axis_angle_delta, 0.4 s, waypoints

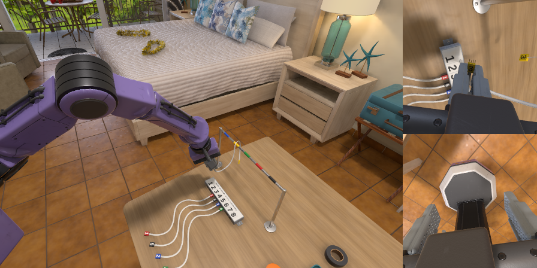R 352 -68 186, 0 0 -100, 0 -100 0, 94. L 520 541 112, 29 23 -93, 90 28 35, 9. Base. Camera 561 -25 715, -11 77 -63, 99 15 1

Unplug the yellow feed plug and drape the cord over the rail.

right position: 0.0 0.0 0.0
left position: 0.1 0.0 0.2; rotation: 0.45 -0.87 0.18 0.2; gripper: 0.0
base: 0.0 0.0 0.0
